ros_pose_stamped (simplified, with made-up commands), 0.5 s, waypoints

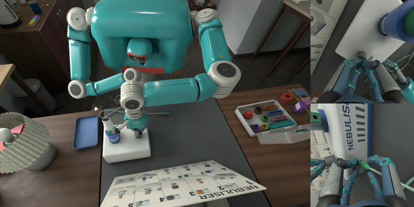R 363 1 56, 74 16 -65, -59 61 -53, 34, tips 0 -21 123, 25 0 123, 0 27 123, -20 0 123. L 448 20 127, 2 0 -100, 10 -99 0, 0, tips 0 4 122, 6 0 122, 0 -4 123, -6 0 123. Base. Camera 738 112 696, -60 -4 -80, -8 100 0
right_pose: {position: {x: 0.3632, y: 0.0007, z: 0.0558}, orientation: {x: -0.428, y: 0.803, z: -0.116, w: 0.400}}
right_gripper: {position: 0.0340}
right_thumb: {thumb_x: 0.0000, thumb_y: -0.0205, thumb_z: 0.1229}
right_index: {index_x: 0.0250, index_y: 0.0000, index_z: 0.1228}
right_middle: {middle_x: 0.0000, middle_y: 0.0269, middle_z: 0.1232}
right_ring: {ring_x: -0.0203, ring_y: 0.0000, ring_z: 0.1232}
left_pose: {position: {x: 0.4476, y: 0.0202, z: 0.1267}, orientation: {x: -0.999, y: -0.051, z: -0.009, w: 0.000}}
left_gripper: {position: 0.0000}
left_thumb: {thumb_x: 0.0000, thumb_y: 0.0038, thumb_z: 0.1225}
left_index: {index_x: 0.0061, index_y: 0.0000, index_z: 0.1220}
left_middle: {middle_x: 0.0000, middle_y: -0.0040, middle_z: 0.1226}
left_ring: {ring_x: -0.0056, ring_y: 0.0000, ring_z: 0.1226}
base: {forward: 0.0000, left: 0.0000, turn_left: 0.000}

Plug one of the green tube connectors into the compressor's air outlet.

right_pose: {position: {x: 0.3590, y: -0.0003, z: 0.0548}, orientation: {x: -0.428, y: 0.802, z: -0.115, w: 0.400}}
right_gripper: {position: 0.0285}
right_thumb: {thumb_x: 0.0000, thumb_y: -0.0208, thumb_z: 0.1223}
right_index: {index_x: 0.0218, index_y: 0.0000, index_z: 0.1232}
right_middle: {middle_x: 0.0000, middle_y: 0.0211, middle_z: 0.1238}
right_ring: {ring_x: -0.0208, ring_y: 0.0000, ring_z: 0.1233}
left_pose: {position: {x: 0.4477, y: 0.0236, z: 0.1113}, orientation: {x: -0.999, y: -0.052, z: -0.005, w: 0.006}}
left_thumb: {thumb_x: 0.0000, thumb_y: -0.0265, thumb_z: 0.0947}
left_index: {index_x: -0.0323, index_y: 0.0000, index_z: 0.0802}
left_middle: {middle_x: 0.0000, middle_y: 0.0367, middle_z: 0.0780}
left_ring: {ring_x: 0.0358, ring_y: 0.0000, ring_z: 0.0786}
base: {forward: 0.0002, left: 0.0000, turn_left: 0.000}
